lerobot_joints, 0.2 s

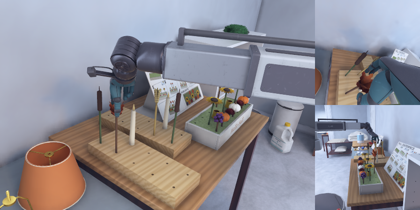R joints 3 88 163 -35 -73 70, 749 -134 212, 0 0 -100, 38 -92 0, 58, tips 15 11 122, 24 83 123, 6 84 123, -9 31 78, -18 32 70. Torso joints 689. Base. Camera 509 574 579, 14 -89 -42, -98 -19 9
{"j1.pos": 3.3, "j2.pos": 88.5, "j3.pos": 163.5, "j4.pos": -34.6, "j5.pos": -73.5, "j6.pos": 70.0, "grip.pos": 62, "thumb_x.pos": 15.4, "thumb_y.pos": 10.5, "thumb_z.pos": 121.7, "index_x.pos": 23.9, "index_y.pos": 82.7, "index_z.pos": 122.8, "middle_x.pos": 6.4, "middle_y.pos": 83.5, "middle_z.pos": 122.8, "ring_x.pos": -8.9, "ring_y.pos": 31.1, "ring_z.pos": 77.9, "little_x.pos": -18.1, "little_y.pos": 32.0, "little_z.pos": 69.7, "t1.pos": 689.2, "forward.pos": 0.0, "left.pos": 0.0, "turn_left.pos": 0.0}

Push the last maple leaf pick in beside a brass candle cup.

{"j1.pos": 3.3, "j2.pos": 88.5, "j3.pos": 163.4, "j4.pos": -34.6, "j5.pos": -73.5, "j6.pos": 70.0, "grip.pos": 51, "thumb_x.pos": 15.4, "thumb_y.pos": 15.5, "thumb_z.pos": 121.7, "index_x.pos": 23.9, "index_y.pos": 74.7, "index_z.pos": 122.8, "middle_x.pos": 6.4, "middle_y.pos": 76.5, "middle_z.pos": 122.8, "ring_x.pos": -9.0, "ring_y.pos": 30.6, "ring_z.pos": 78.2, "little_x.pos": -18.2, "little_y.pos": 32.1, "little_z.pos": 71.2, "t1.pos": 689.2, "forward.pos": -0.2, "left.pos": 0.1, "turn_left.pos": 0.0}
